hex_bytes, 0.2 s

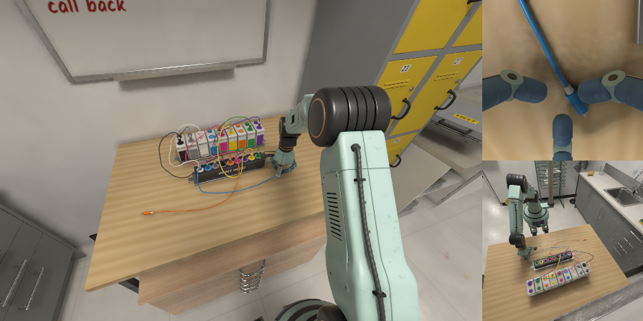R 182 626 561, 1 100 -1, 40 0 92, 29, tips 0 -23 133, 20 11 132, -19 11 133. Base. Camera 646, 0 70 72, 100 0 0

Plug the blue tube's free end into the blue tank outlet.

8087F889E800800800DB38008327F37D87E27FB8207EC800800800800
